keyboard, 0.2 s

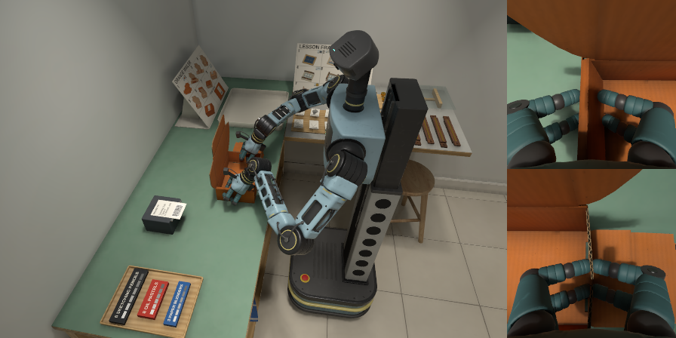R -79 1002 1137, -49 87 7, 13 0 99, 0, tips 19 -6 107, 19 6 107, -19 6 107, -19 -7 107. L -139 1003 913, -61 78 8, 15 1 99, 17, tips 18 14 109, 19 -19 109, -19 -17 109, -19 21 108. Base. Camera 1027, -2 68 73, 100 3 0

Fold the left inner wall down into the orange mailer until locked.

L> k1 x5 index 0 3 0 middle 0 -1 0
